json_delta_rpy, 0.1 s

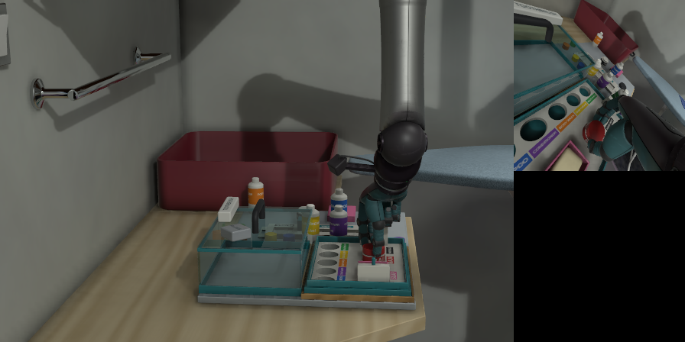R 384 157 62, 0 0 -100, 55 -83 0, 34, tips 15 21 125, 24 69 126, 6 70 125, -10 43 56, -22 42 51. Base. Camera -86 1557 541, 44 -87 -23, -90 -44 -2

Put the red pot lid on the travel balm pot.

{"arm": {"position": {"x": 0.2, "y": -0.3, "z": 1.6}, "grip": 0.40, "thumb": {"thumb_x": 0.3, "thumb_y": -2.4, "thumb_z": 0.4}, "index": {"index_x": 0.3, "index_y": 2.2, "index_z": -0.1}, "middle": {"middle_x": 0.0, "middle_y": 2.2, "middle_z": -0.4}}}
